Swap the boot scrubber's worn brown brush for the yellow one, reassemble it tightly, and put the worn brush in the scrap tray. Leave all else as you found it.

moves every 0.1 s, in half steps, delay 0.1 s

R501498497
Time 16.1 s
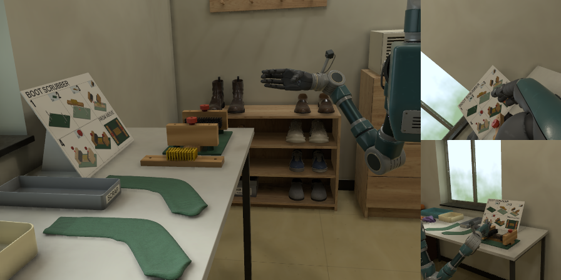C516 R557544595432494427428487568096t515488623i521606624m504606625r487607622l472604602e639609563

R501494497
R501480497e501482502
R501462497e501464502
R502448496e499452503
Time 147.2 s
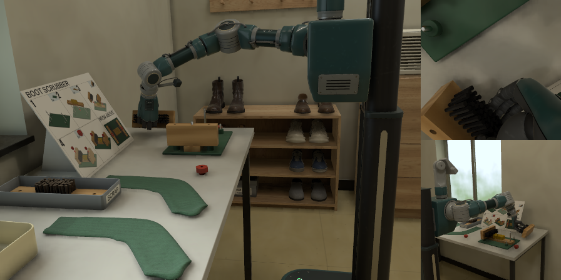C516 R441584638483548586497587451027t515525624i521568625m504568625r488569621l472565609e519509627

R501508497503500498500
R500518496505500497500
R500522493507500496500
R501518495507500496500
R502514496
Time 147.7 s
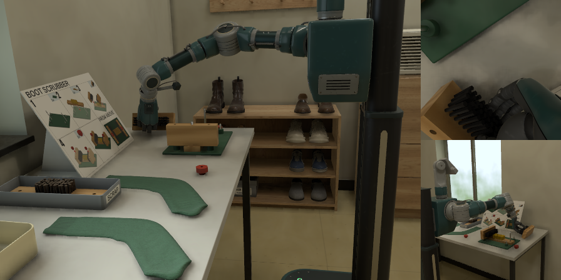C516 R440587638484546587499588453027t515526624i521568625m504568625r488569621l472565609e518511625

R502508499t499524492i500486496m501492497r500497499
Rt499508498i500495499m500497499r500499500
Rt500499500i500501500m500501500r500501500l500501500
Rt500499500m500501500r500501500l500502500
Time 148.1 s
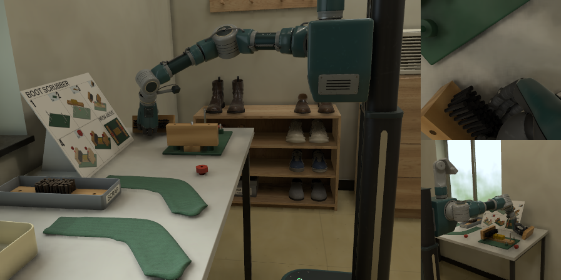C516 R440589638485545588500589455029t515524624i521568625m504569625r488569621l472565609e517513624

Rt500499500i500502500m500502500r500502500l500503500
Rt500499500i500502500m500502500r500503500l500503500
Rt500494500i500506500m500506500r500506500l500507500
Ri500507500r500506500l500510500
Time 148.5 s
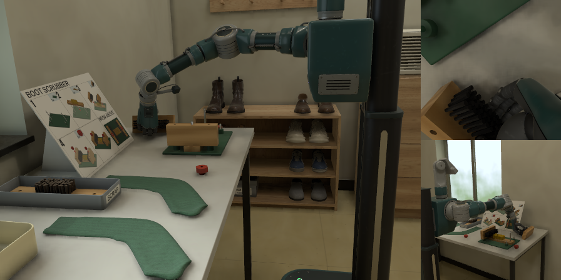C516 R440589638485545588500589455034t515522624i521571626m504572626r488572621l473568609e517513623

Rt500497500i500504500
Ri500501500
Ri500498500
Rr500498500
hold
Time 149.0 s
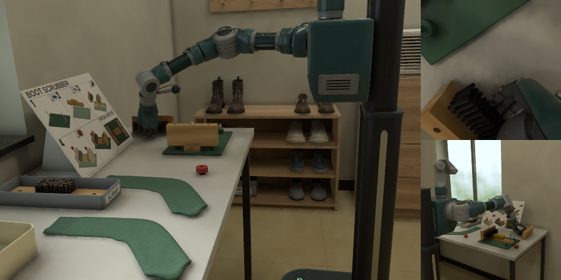C516 R440589638485545588500589455043t515518624i521576626m504576626r488578621l473577609e517513623

hold
R502498496m500499500
R504496486
R505494476r500498500
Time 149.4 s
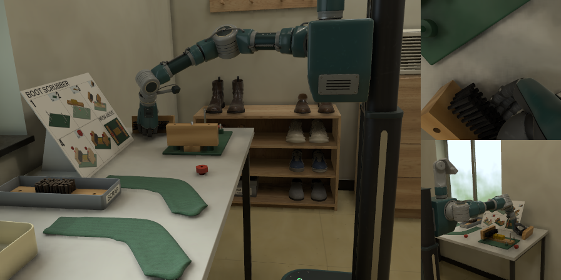C516 R440590638485545588500589454042t515518624i521575626m504576626r488576621l473577609e517513623

R506492471
R508492470498500501500t500497500i500503499m500502499r500503500l500503500
R507484473494500501500t500492500i500509499m500508499r500509500l500508500
R506472478489500504500t500491500i500510500m500509500r500510500l500507500
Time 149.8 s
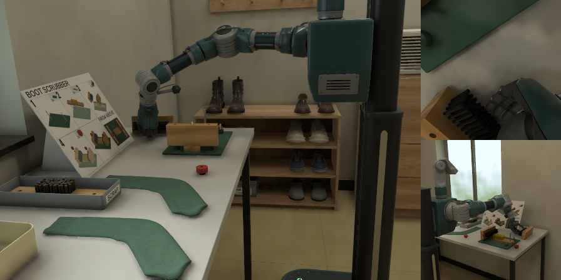C516 R441589633485545588500589454043t515518624i521576625m504576625r488575621l473578610e517512623

R505456485479500508500i500507500m500506500l500505500
R506444490473498509500l500503500
R504442495468498512500
R503450501466498513500t500498500m500502500r500502500l500502500e536480551
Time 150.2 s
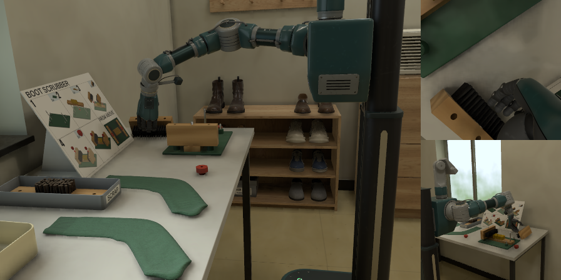C516 R442581629482556581496582443060t515510624i521586625m504584625r488585621l473586610e521507629

R500464512458498515500t500493500i500506500m500507500r500507500l500506498e542494556
R497474523450498518500t500492500m500508500r500508500l500507498
R497486534445498521500i500505500
R495494540443498522500r500502500
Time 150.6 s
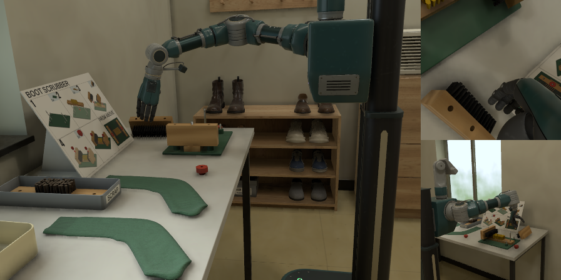C516 R441574630474575561490561421071t515504624i521590625m504590625r488591622l473592608e530505642

R495500540441498523500
R496506537443498522500
R499512533448498519500
R499514526458498515500e514554508
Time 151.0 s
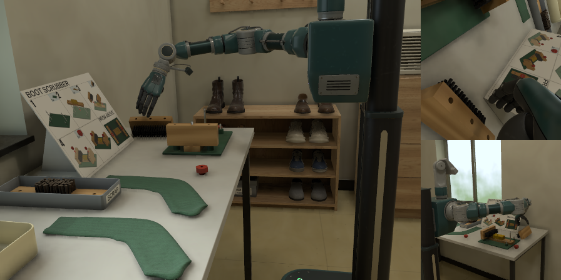C516 R440574638460588526484521404076t515501624i521592625m504592625r488593622l472594607e540516653

R502510515476498510500e508528502
R502502503491500505500
R502498496
hold
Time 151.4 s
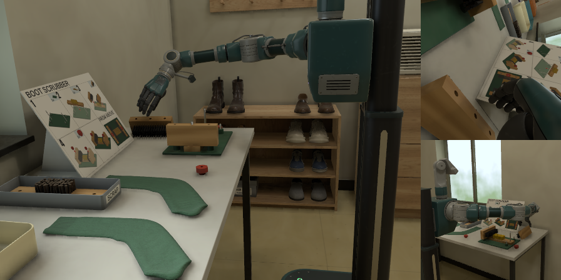C516 R439577641453588507485500401076t515501624i521592625m504592625r488593622l472594607e543523654

R501502495504500500500
R501508486517498497500
R499516470532498495500
R499520459545498494500
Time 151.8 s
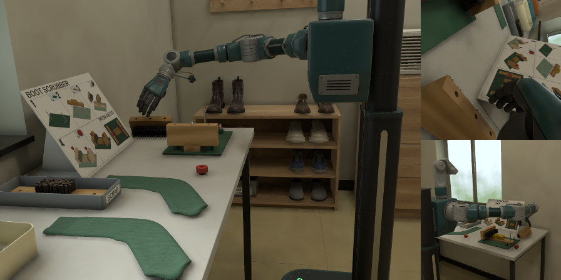C516 R439577640454588511485505401076t515501624i521592625m504592625r488593622l472594607e543522654

R499524459550498494500
R502530471543498494500
R501536486532500495500t500504500i500496500m500497500r500497500l500498501e475488480
R503540501517500497500t500506500i500493500m500495500r500495500l500497501e486500487
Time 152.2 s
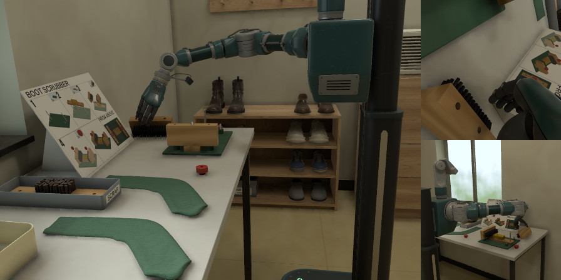C516 R439583634457582538487536408076t515501624i521592625m504592625r488593622l472594607e538517651

R504534507t500506500m500495500r500495500l500496501
R506524510t500506500i500494500m500495500r500495500l500497501
R503510505t500505500i500499500m500495500r500495500l500493501
Rt500501500m500495500r500495500l500493501
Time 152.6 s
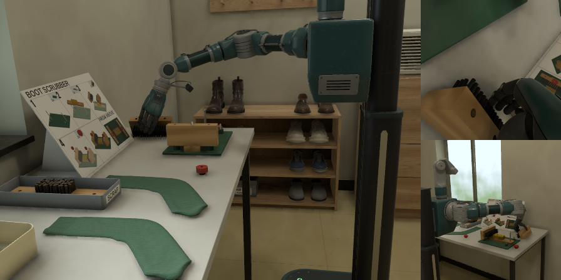C516 R439590636458580544488543411064t515507624i521586625m504587625r488587622l473590609e536517649

Ri500499500m501500500r500495500l500494500
R502500499t501514500i500492500m500498500r500496500l500497500
Rt502528496i500485499m500495499
Rt503537493i500481499m500491499
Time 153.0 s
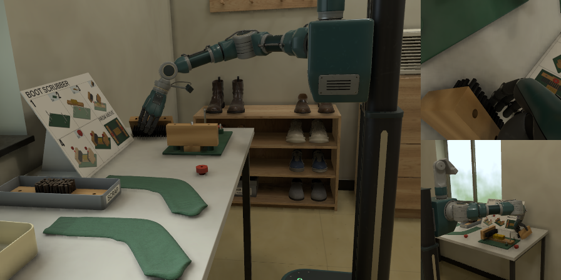C516 R439590636458580544488543410062t515508624i521585625m504585625r488581622l473583609e537518650

Ri499481498
Rt503536492i499478497m500489498r500498500l500498500
Ri499477497m501490499
R502500496
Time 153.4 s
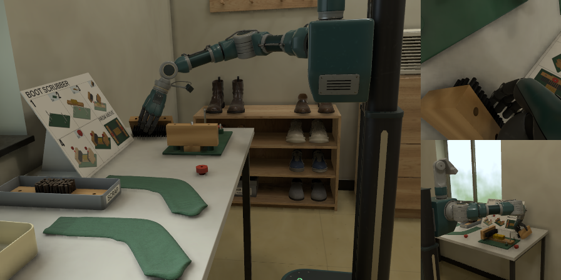C516 R439590636458579544487543410058t515511624i521586625m503583624r488579622l473581609e537518650

R502494496
R502482496
R502470496
R501456497
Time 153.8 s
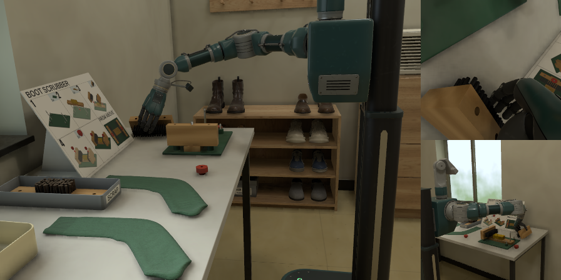C516 R439588636458580544488543410058t515512624i522586625m504584625r488579622l473580609e537517650

R501452497
R501454497
R502462496
R502476496
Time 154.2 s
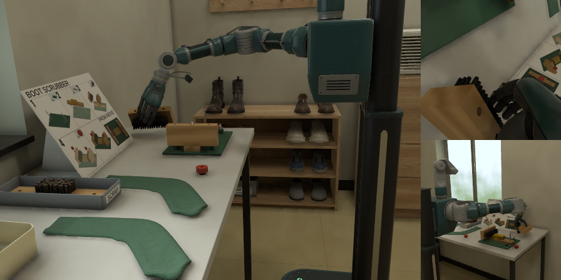C516 R439580636458580544488543410058t515512624i522587625m504584625r488579622l473580609e538514650

R502490496
hold
hold
R503470498e499482498
R505442497
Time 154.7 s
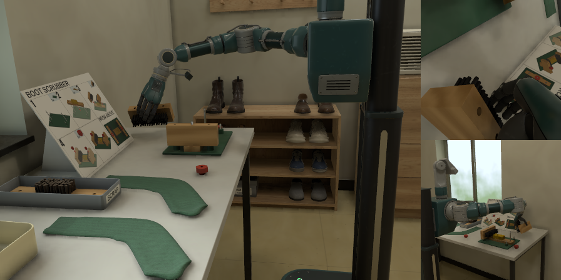C516 R439578636458580544488543410058t515512624i522587625m504584625r488579622l473580609e538513651

R518420494498500504500
R536422490492502502500
R562432487486502504500
R585452478480502505500e580490550
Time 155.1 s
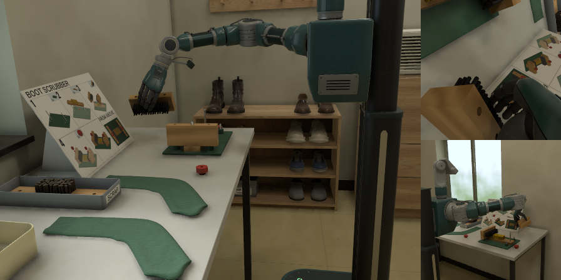C516 R442565635457580542487540409058t515512624i522587625m504584625r488579622l473580609e542506654

R601474475476502507500e597500555
R608486474475504508500e604510551
R609494473475504508500
R608496471474502506500
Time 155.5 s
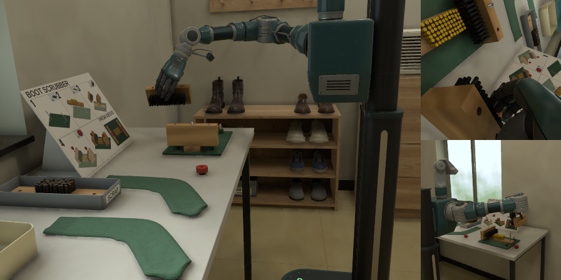C516 R461558631454583530483525405058t515512624i522587625m504584625r488579622l473580609e562506664

R608496471474502506500
R605498473474502506500
R589502478478502506500
R566504482484502505500
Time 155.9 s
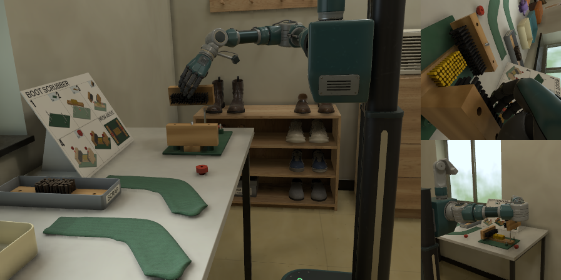C516 R483557625449585515481506402058t515512624i522587625m504584625r488579622l473580609e585512671

R535504489
R513502495496500500500
hold
hold
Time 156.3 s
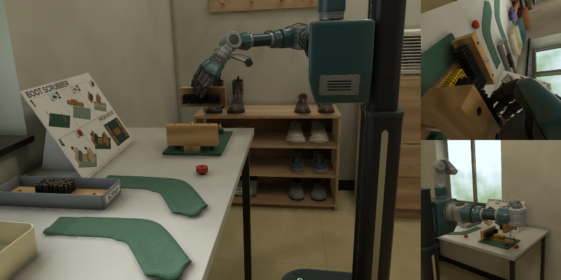C516 R492558622448585509480498402058t515512624i522587625m504584625r488579622l473580609e595515671

R505502497
R506506499
R506508499
R503506498498500501500
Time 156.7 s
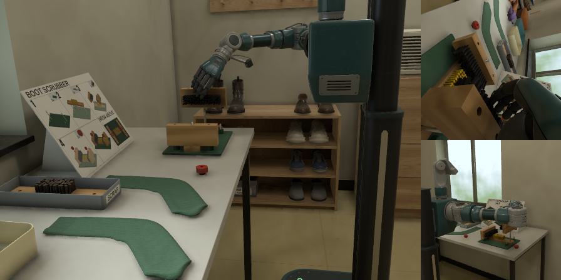C516 R492559623448585508480498402058t515512624i522587625m504584625r488579622l473580609e595515671

R502506496
R502506496
R501504497
R500504500
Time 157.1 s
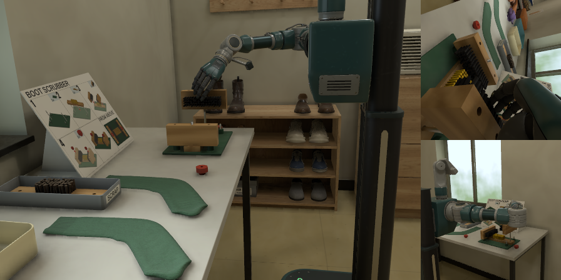C516 R492561623447585508480497402058t515512624i522587625m504584625r488579622l473580609e596515671

R502504499
R502506496
hold
hold
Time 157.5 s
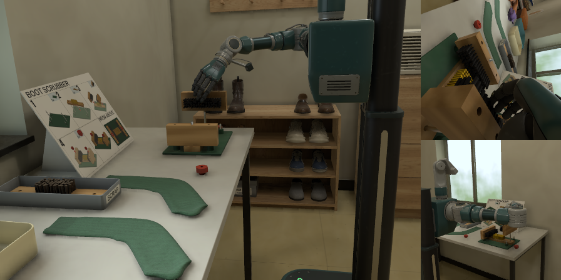C516 R492563623447585508480497402058t515512624i522587625m504584625r488579622l473580609e596516671

Rt503533493i498475497
hold
hold
R504502495502498499500
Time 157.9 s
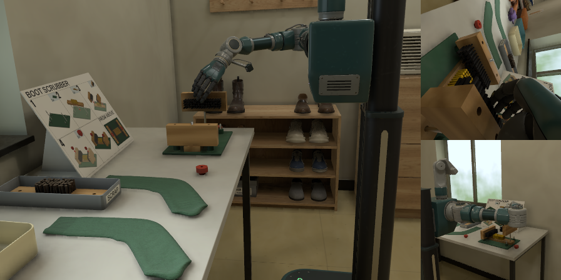C516 R492563623447585508480497402058t516512624i522586625m504583625r488579622l473580609e596516671

R504506495
R502508499
R499506503
R500504500
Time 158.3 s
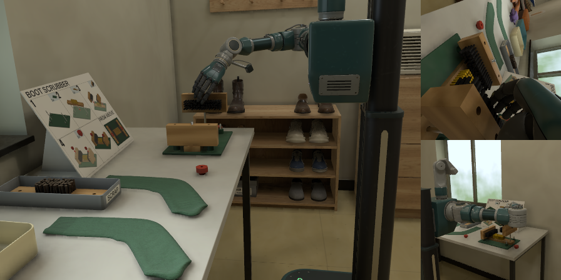C516 R492564623448585508481497402058t516512624i521586625m504583625r488579622l473580609e595516671

R504506495
hold
R502500496
hold
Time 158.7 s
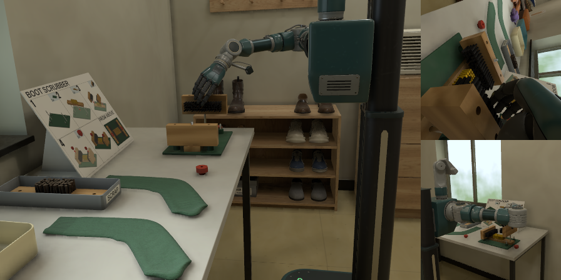C516 R493566623448585508481497402058t516512624i521586625m504583625r488579622l473580609e595516671

hold
hold
R502512499t501534493
R501526497503498501500
R501540497e493500500
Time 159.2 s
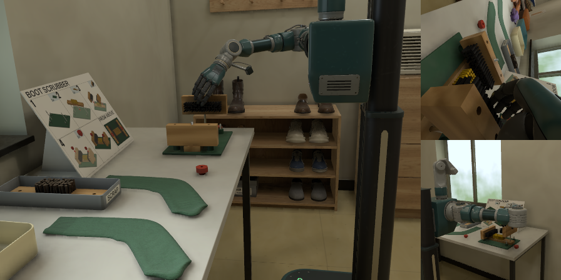C516 R492567623448585508481497402058t516512624i521586625m504583625r488579622l473580609e595516671

R501544497e494502501
R502540499e494504501
R503532498e497506502
R502524496e496502500
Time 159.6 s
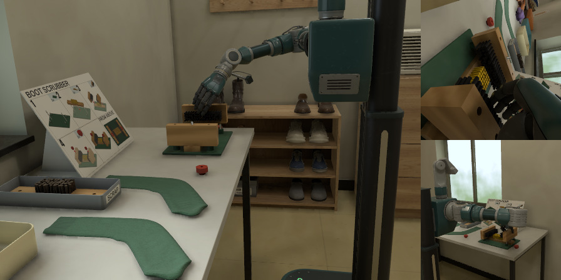C516 R492576623448585508482498402058t516512625i521587625m504583625r488579622l473580609e594517671

R501522497t500526496i499481499m501493499
R501516497t500509499i499494500m500498500
R502508499t500499500i500501500m500501500r500501500l500501500
Rt500499500i500501500m500502500r500502500l500502500
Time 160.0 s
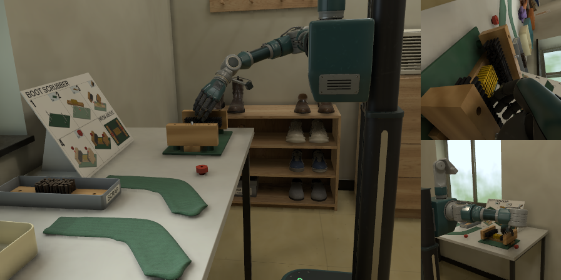C516 R492581623448585508482498402059t516512625i521587626m504584625r488579622l473580609e592517671

Rt500498500i500501500m500503500r500503500l500503500
Rt500498500i500502500m500503500r500503500l500503500
Rt500494500i500505500m500506500r500507500l500507500
Rt500491500i500508500m500509500r500511500l500507499
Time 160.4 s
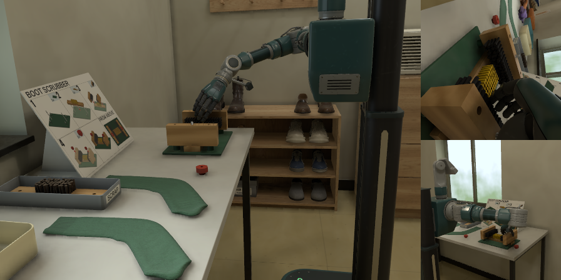C516 R492581623447585508482498402064t516509625i521590625m504587625r488582622l473584609e592517671

Rt500493500i500505500m500507500l500505499
R502494496i499500500m500502500l500504499
R502470496t499500500i499497500m500498500
R502444499499506498500t499502500r500497500l499499500
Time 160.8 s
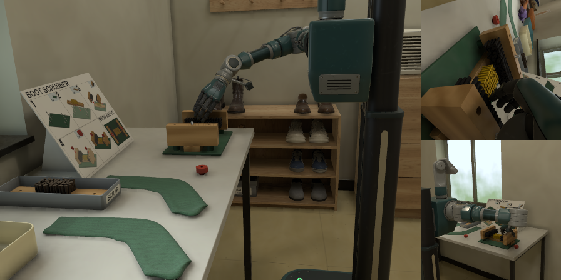C516 R492580623448585508482498402078t516501625i521595626m504594625r488592622l473590609e593517671

R507430508495528491500t499508500i500494500m500493500r500491500l500494501
R514434515490554483500t500511500i500489500m500488500r500488500l500493501
R518452522488572479500t500511500i500489500m500488500r500490500l500495500
R517474525485580479500t500508500i500489500m500495500r500495500l499496500
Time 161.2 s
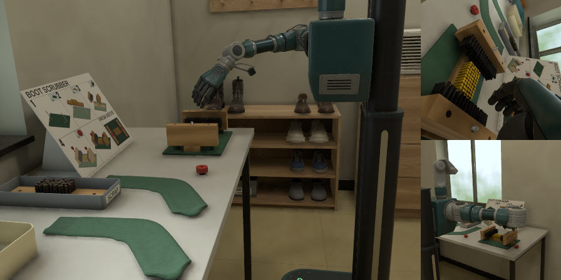C516 R494567626457589516457496410060t515510625i521586626m504584626r488582622l473585609e597516671

R517490529482584478500t500503500i500495500m500496500r500498500l499496500
R518500531481588476500t500502500i500496500r500499500
R519506533476590482500t500504499i500498499m500496499
R520510535472590491500t500500499i500499500m500499500
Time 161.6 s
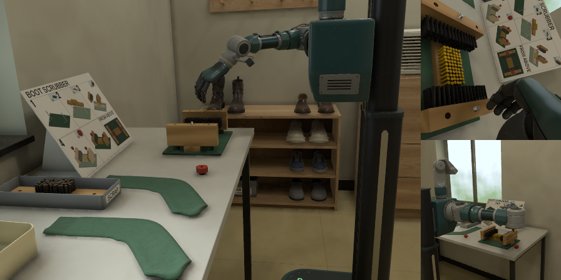C516 R499566633485596523413498451048t515515625i521579626m504578625r488579622l472581609e600515671

R522522538471590494500t500500499
R523532535471588494500t500499500
R519554528475574496500
R515574521480556498500
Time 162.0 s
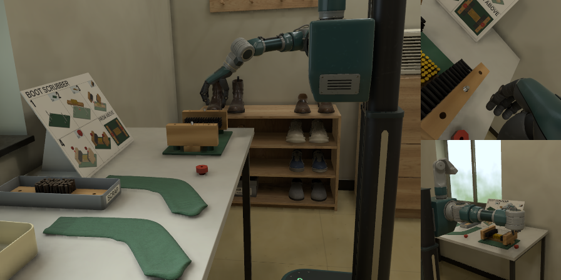C516 R504572640499600507401498512047t515516624i521578626m504578625r488578622l472580609e603516671

R509576511490534499500
R504564502
R502538496500502500500
R502514496
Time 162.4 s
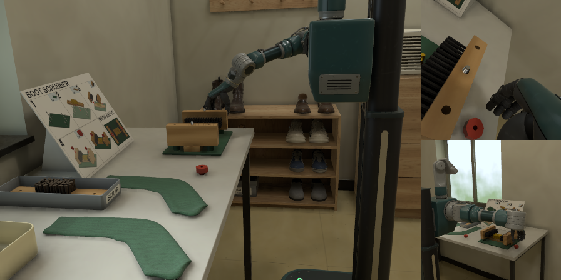C516 R505586642500600500405500532047t515516624i521578626m504578625r488578622l472580609e601518671

hold
hold
R498516501500494500500
R497532502500490500500
